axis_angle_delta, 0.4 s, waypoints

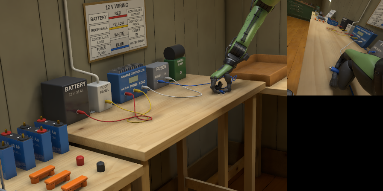R 268 -353 -4, 4 23 -97, 100 2 4, 8, tips 18 30 105, 18 62 108, 6 44 74, -10 40 66. Base. Camera 1094 1354 530, -25 -93 -27, -96 27 -6

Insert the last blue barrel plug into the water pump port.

position: -0.1 -0.1 -0.2; gripper: 0.0; thumb: 0.0 0.5 0.1; index: 0.1 -0.6 0.0; middle: 0.0 0.0 0.0; ring: 0.0 0.0 0.0
base: 0.0 0.0 0.0
